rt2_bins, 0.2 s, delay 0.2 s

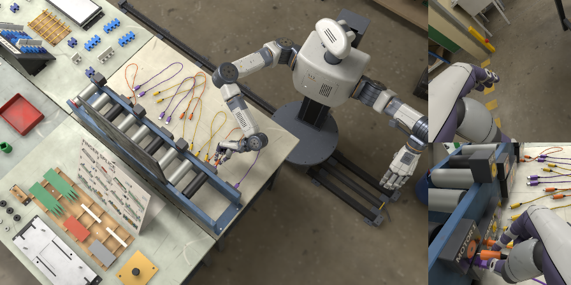R 652 -231 122, 67 -14 -73, -20 -98 0, 4, tips 14 31 125, 16 55 126, 7 45 63, -10 43 56, -22 42 51. L 450 399 417, 0 0 -100, -100 0 0, 96, tips 15 12 123, 21 -106 124, 4 -106 125, -13 -107 122, -28 -104 102. Base. Camera 1171 133 1880, -31 -22 -93, -52 85 -3

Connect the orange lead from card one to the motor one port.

0 129 127 128 128 128 119 255 128 128 128 128 128 128 128 128 128 128 128 128 128 128 128 128 128 128 128 128 128 0 128 128 128 128 128 128 128 128 128 128 128 128 128 128 128 128 128 128
